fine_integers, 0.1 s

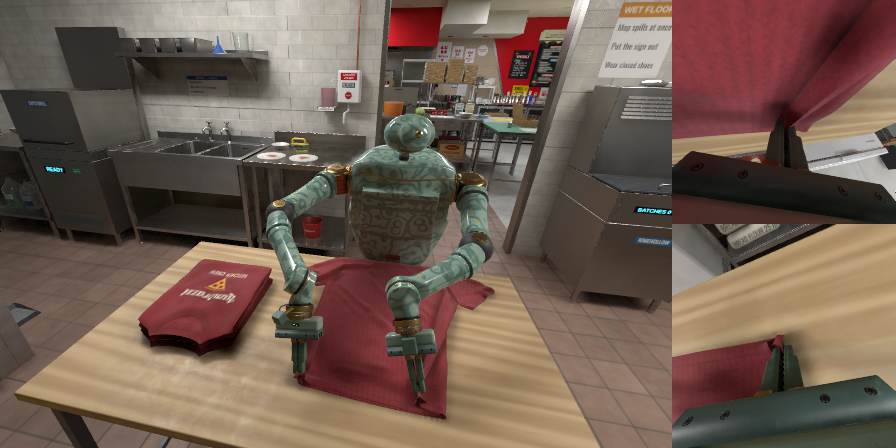R 732 -207 823, 53 13 -84, 1 -99 -15, 3. L 726 80 829, 57 27 -77, -1 95 32, 4. Base. Camera 1225 -25 1467, -88 -17 -43, -20 98 2
73223,-20746,82300,-28805,503,-8274,332,72606,7953,82900,1220,25006,4187,363,0,0,0

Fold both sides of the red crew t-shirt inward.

73227,-20761,82285,-28802,511,-8272,0,72604,7889,82930,1162,25104,3957,1363,10,0,0
